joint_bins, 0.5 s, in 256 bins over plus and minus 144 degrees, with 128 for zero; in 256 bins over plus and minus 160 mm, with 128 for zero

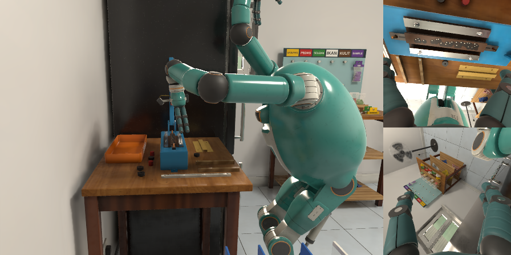R joints 160 -4 41 79 2 115 26, 119 -243 624, -49 -50 -71, 70 26 -66, 126, tips 0 -75 146, 12 74 147, -12 74 147. L joints 107 53 -63 95 -81 99 -10, 502 104 126, -10 -4 -99, 23 -97 2, 126, tips 0 102 126, 12 -101 129, -12 -102 129. Torso joints 394. Base. Camera 386 1253 381, 6 -97 -21, -100 -7 1

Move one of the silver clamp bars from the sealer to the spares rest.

128 128 128 128 128 128 128 255 128 128 128 128 128 128 128 128 128 124 127 126 129 125 125 128 255 128 120 135 128 134 132 128 138 134 128 128 128 128
